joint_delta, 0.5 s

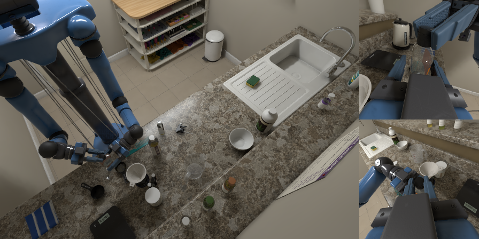R joints -2 19 124 44 -91 -28, 575 -45 310, 54 71 -44, 79 -61 0, 26. L joints -6 20 93 74 -80 -64, 578 -53 230, 16 -97 -18, -99 -17 0, 66. Torso joints 761. Base. Camera 1103 79 1215, -43 28 -86, 61 79 -4

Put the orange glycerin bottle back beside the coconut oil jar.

R500501500501501500494 L553488532520448507500
